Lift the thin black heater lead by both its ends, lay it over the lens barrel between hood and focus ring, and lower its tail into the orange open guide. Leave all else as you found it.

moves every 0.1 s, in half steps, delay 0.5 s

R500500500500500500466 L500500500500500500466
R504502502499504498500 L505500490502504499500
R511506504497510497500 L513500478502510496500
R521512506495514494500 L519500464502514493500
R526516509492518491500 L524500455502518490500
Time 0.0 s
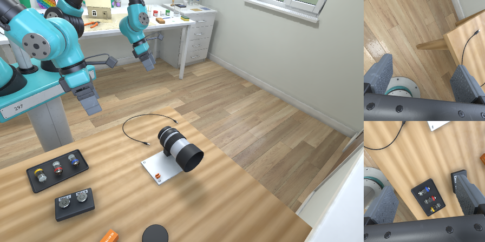C540 R444595376536593489537475411094 L475612484551584482501478402094

R529518512492520488500 L529504448502522490500
R528520510494522487500 L529506448504522489500
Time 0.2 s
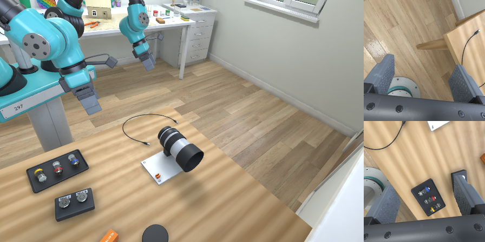C540 R444595376536593488537475411083 L476612483551584482500479402084

R529522509495520486500 L529508448504522489500
R530524511497520484500 L528508447502520490500
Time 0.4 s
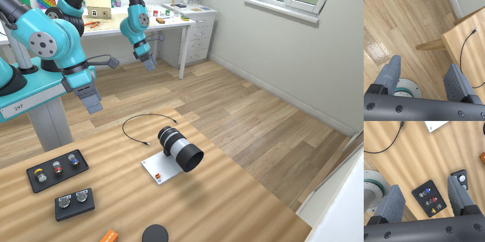C540 R446596377537592486532473409065 L477612480552583480495479402066

R529526512498518483500 L529510448502518490500
R529528512500516484500 L529512448502520490500
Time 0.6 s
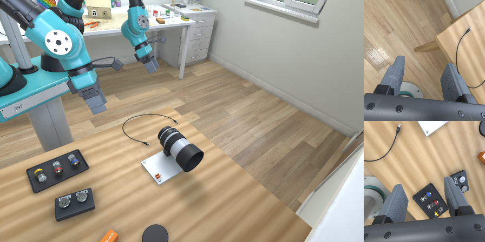C540 R449598378539590480525469408060 L480612475553581477488481403060

R529528512501516483500 L529514448502520490500
R530532513504516480500 L529516448502518490500
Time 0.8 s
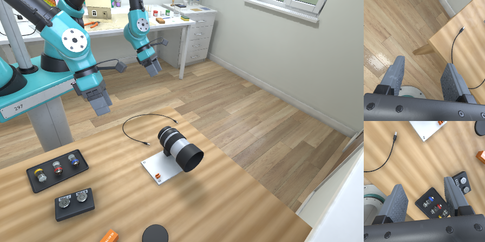C540 R452601379542587475515466407060 L483613469554580474479483404060

R530532513507514481500 L526516448502518490500
R529534512507514481500 L526520448503518492500
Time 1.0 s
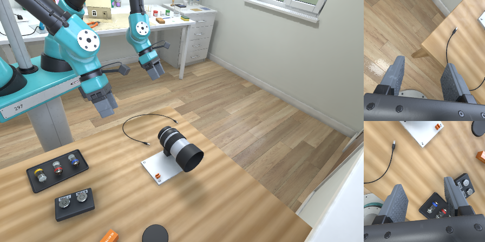C540 R456603380545584471507465407060 L486614464555578470471484406060

R529538512510514481500 L529522448502518490500
R529540515514512480500 L529524448502516490500
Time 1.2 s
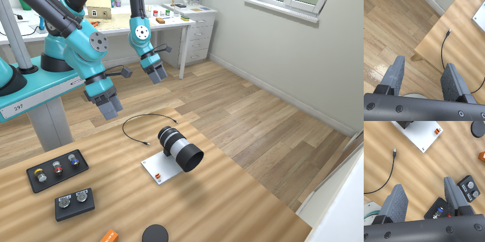C540 R459607381549582469499465406060 L490615458555576467463487408060

R530542516517510480500 L528526447502516490500
R529544515517510480500 L526526448502516490500
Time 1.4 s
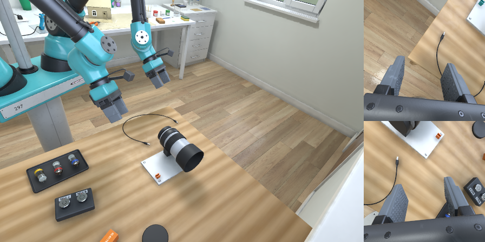C540 R462610383553579468492467406060 L493617452556575464457489411060

R527542513517510483500 L525528452502516493500
R525538513518508487500 L521526458502514493500
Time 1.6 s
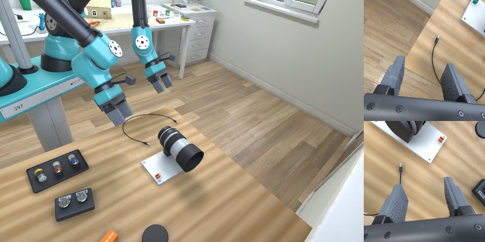C540 R465614384557576467484471406060 L496620447555574461450491414060

R520534511516506488500 L519522464500510494500
R515526508513504491500 L516518473500508494500
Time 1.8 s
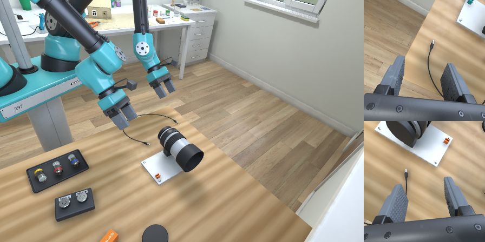C540 R469618385561573469479478405060 L499622441556572458445494417060

R510516505510502494500 L510512484
R504508502 L505504493
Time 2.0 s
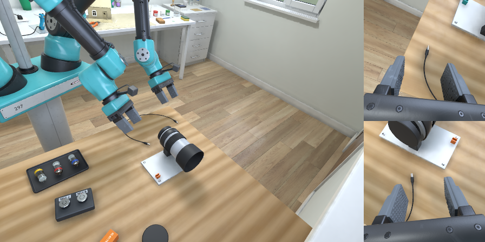C540 R472623387565571472474486405060 L502625435555570455440497420060

hold
L500500500
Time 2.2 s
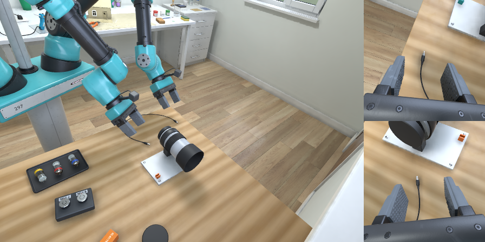C540 R474627388567570475471493405060 L504628431555569453436499423060

R500500500500500500474 L498500501500500500474
R508514501 L506514498
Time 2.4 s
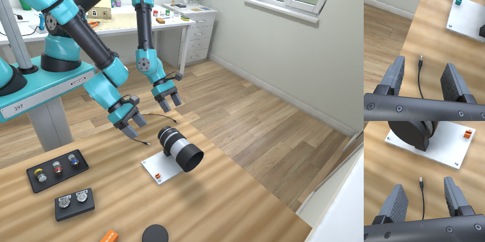C540 R476630389569569477470499405060 L505630428554569452434500425060

R524538503 L518538490
R531550502 L524550487
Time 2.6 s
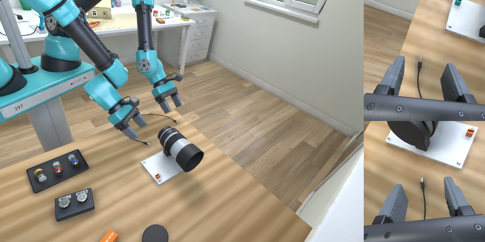C540 R476631389570568478469500405060 L506630428555568452434500425060

R530550501 L521546487
R523538499 L515536490
R516528497 L511526491500502500500
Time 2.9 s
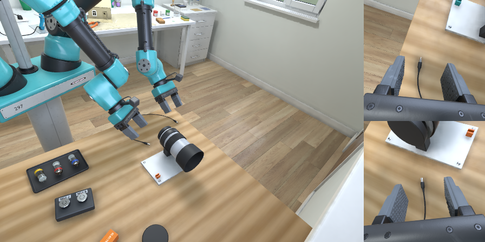C540 R476630389570568478469500405059 L506630428555568452434500425059

R510518496 L506518495
R506512498 L505512496
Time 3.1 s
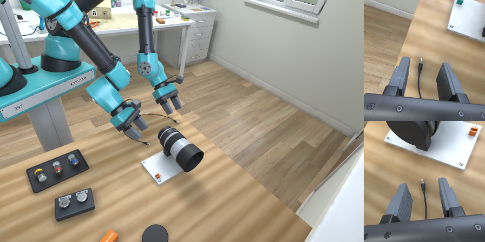C540 R479634389570568478469500405040 L507634427555569452434500425041

R503504500
L502502499
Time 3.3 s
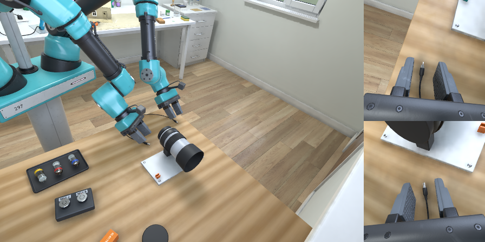C540 R482640390570568478469500405034 L510639425555569452434500425034

hold
hold
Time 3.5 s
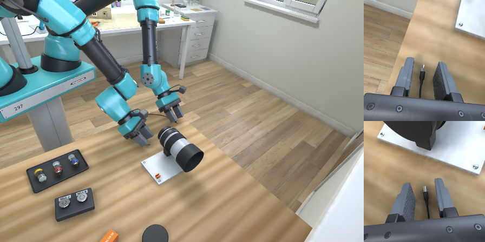C540 R484643389570568478469500405034 L511642424554569451433500426034

hold
hold
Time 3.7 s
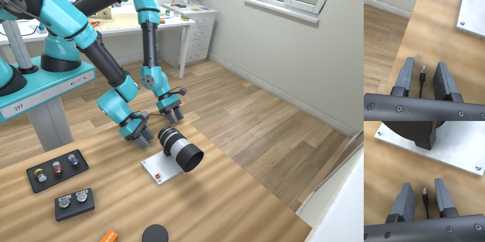C540 R485644389570568478469500405034 L512644424554569451433500426034

R501504502500498500466 L500502500500500500466
hold
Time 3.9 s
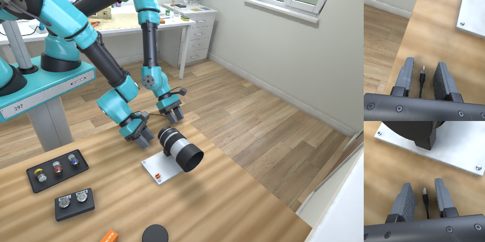C540 R484644389570568478469500405034 L512644424554569451433500426034

R501506502
hold
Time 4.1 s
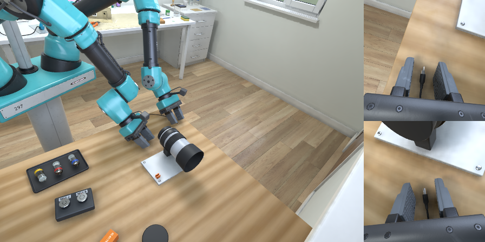C540 R484644389570568478469500405034 L512644424554569451433500426034

R503506500500500500500
hold
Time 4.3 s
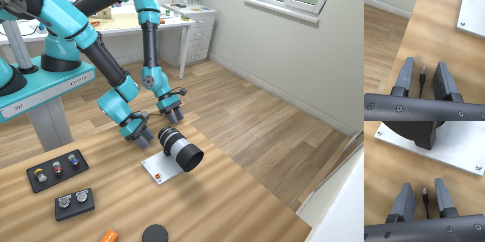C540 R484644389570568478469500405033 L512644424554569451433500426034

R503506500
hold
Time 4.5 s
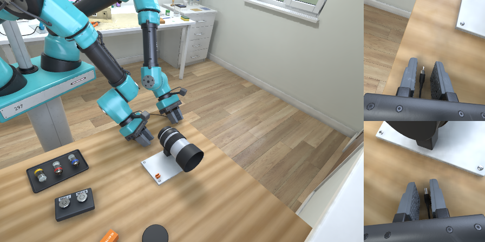C540 R485644390570568478470500405015 L512644424554569451433500426020

R502502499500502500500 L503498500499498498500
R498488494502510499500 L506484500499494498500
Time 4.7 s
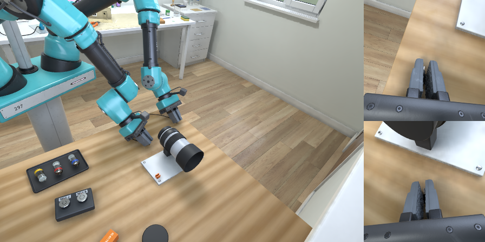C540 R484644389570568478470500405008 L512644424554569451433500426008

R494468490502518496500 L507464502499488498500
R488446484500526494500 L511446501497480500500
R483436480500534494500 L514438501496476498500
R480432477503536495500 L517434498496476498500
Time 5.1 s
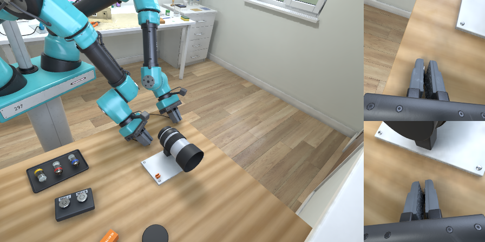C540 R484644389570568478470500405007 L512644424554569451433500426008

R479434476503536495500 L520434499496476498500
R479434470502536496500 L521432497495476497500
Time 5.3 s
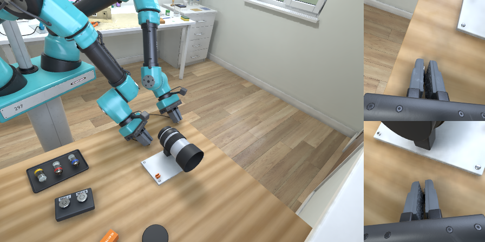C540 R484643389569568476467500406007 L512642424555568452435500424007

R480432467502536496500 L523432496495476497500
R480426462502536493500 L527426492493476498500
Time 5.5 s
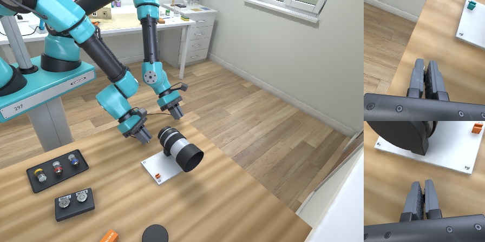C540 R483638387568567470458501409007 L513637424559567455440499420007

R482426458502536493500 L529426491493476498500
R482428452502536493500 L530426489493478498500
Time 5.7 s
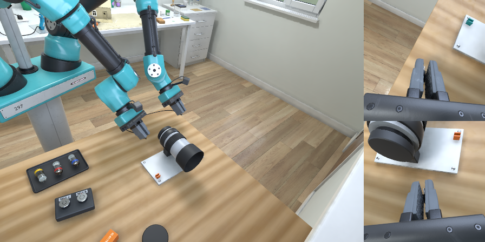C540 R481630385565565461446503416007 L515630424563566460448498415007

R482428449503536495500 L531428486493478498500
R485432447503536495500 L534432484493478498500
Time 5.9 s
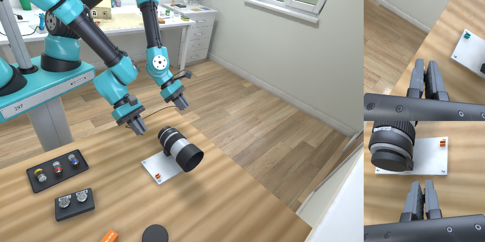C540 R479623382560565453435505424007 L517623424567565464456497410007

R485438444500536494500 L535438483493478498500
R487450445500536494500 L537450481493476498500
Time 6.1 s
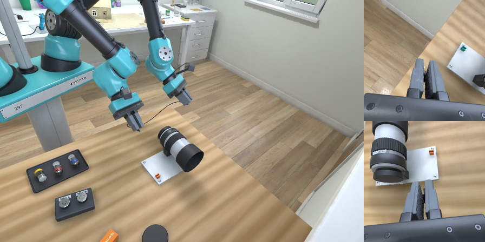C540 R476615378555563446426507433007 L520614423571563469464495407007

R491460447503536495500 L535462480493476501500
R495476449503536495500 L537476478493478501500
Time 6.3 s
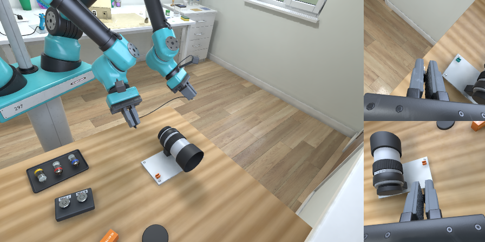C540 R474607372549563439417510444007 L523606421574562474472493404007

R498488446502536496500 L538486477493478501500
R504500441500536494500 L540500470494478502500
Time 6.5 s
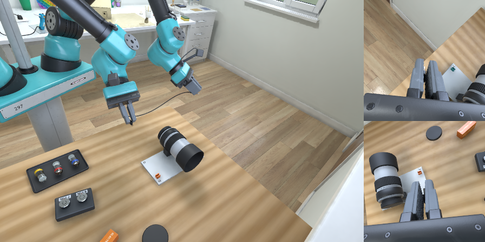C540 R472599367541563434411512456007 L527599420576561479480490402007

R510504438502536493500 L543506465494478502500
R516510433502536493500 L548508461493478501500
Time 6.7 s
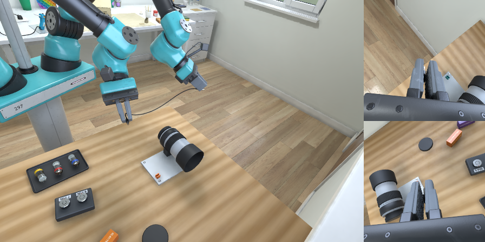C540 R471594361533562429406515469007 L531593418578560484489488401007

R520510429502536493500 L550510457494478500500
R520512429502536493500 L550512457494478500500
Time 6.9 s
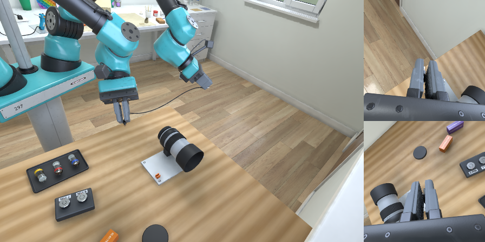C540 R470591355525562426403517482007 L535590415579560489498485401007

R519514433502536493500 L547514459493478501500
R513514448500530494500 L536514468493480501500
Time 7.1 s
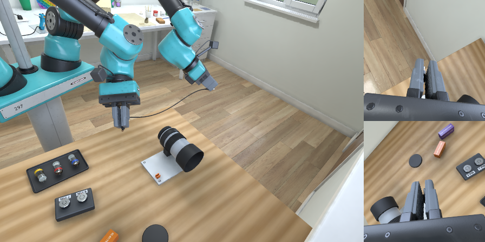C540 R471591347513562423402519499007 L540590411579561496508482402007

R507514462500526494500 L526516478494482500500
R502512477502522496500 L514512488496486501500
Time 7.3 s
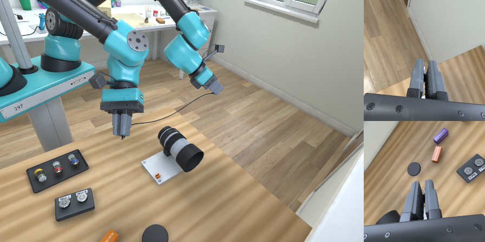C540 R472591341506563423403521509007 L544590408579562500515481403007

R499510487500516497500 L509510495497490500500
R500506494500508497500
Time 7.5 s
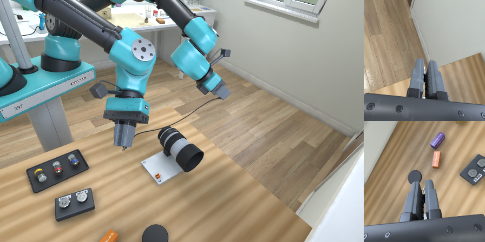C540 R475593334497564423406524523007 L550592403578562505523479405007

L502502499500498500500
R500498500500500500500
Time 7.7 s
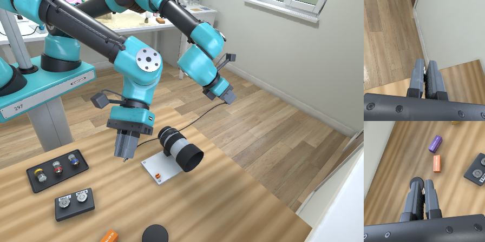C540 R476594328489564424410525534007 L554593399577563510531476408007

hold
hold
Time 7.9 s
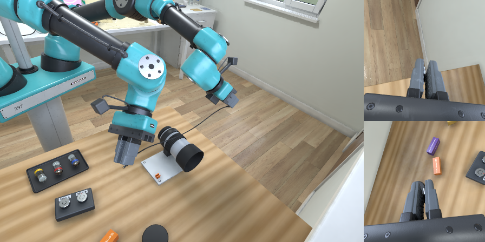C540 R476596325483565426414527544007 L556595397576563513537475410007

R497508503502508499500 L500508503498494501500
R494520502503518497500 L500520506495488504500
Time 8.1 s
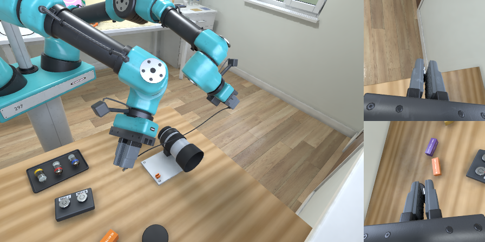C540 R476596324482565426415527545007 L556595397576563514538475411007

R489542502503526495500 L498544510495482507500
R483562504505530493500 L495564512494476508500
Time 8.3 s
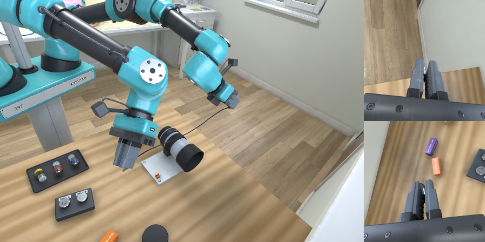C540 R476596324482565426415528546007 L556595397576563514538475411007

R476576500506528492500 L491578511494478508500
R473582497509522492500 L490582506494482508500
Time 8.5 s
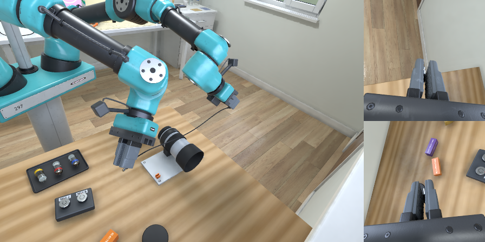C540 R476596324481565427416528546007 L556595397576563515538475411007

R476582500509516492500 L486584502492484509500
R486586505508510493500 L482584497492488509500
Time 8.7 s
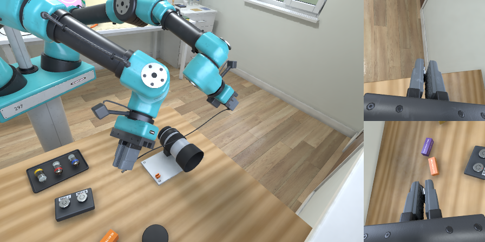C540 R475599325476566429420528553007 L556598398574565518544474414007

R495584512506506492500 L479584492492490509500
R503584519506506492500 L480582489492492509500
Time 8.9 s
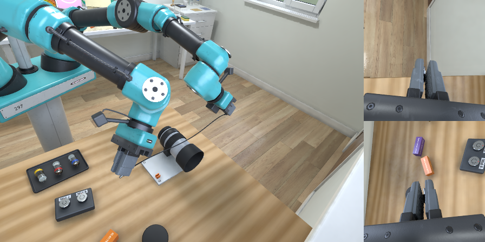C540 R473607325470569433428529562007 L556606399570568523552473419007

R513572524506504492500 L478572487492494509500
R515562524506502495500 L480558486492496507500
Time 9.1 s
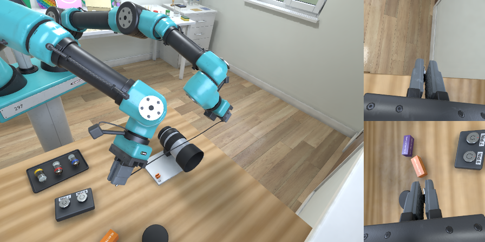C540 R470616325468572438433529569007 L554615400566571525558473423007

R516546521505500496500 L482544489494498505500
R513532518505500496500 L486530491497498505500
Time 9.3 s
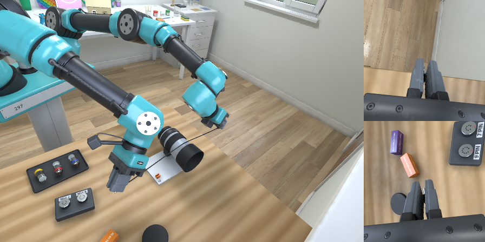C540 R469625325468574441436529571007 L552624399562574526563473427007

R509520513 L492520494498498504500
R505512506 L496512495
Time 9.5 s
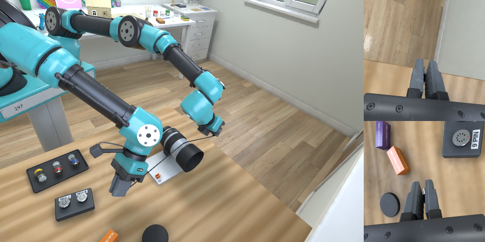C540 R470634328469576443439529574007 L550633398559577526566473429007

hold
R500502500 L500502500
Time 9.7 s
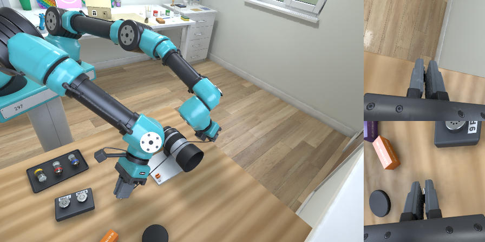C540 R471640330470578445440529575007 L547639396556579524567473431007

hold
hold
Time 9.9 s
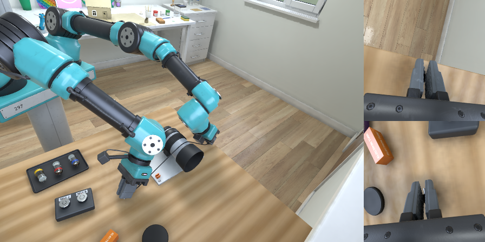C540 R473643332471579446440529575007 L546642395554580524568474432007

R500500500500500500538 L500500500500500500540
L500500500500500500540
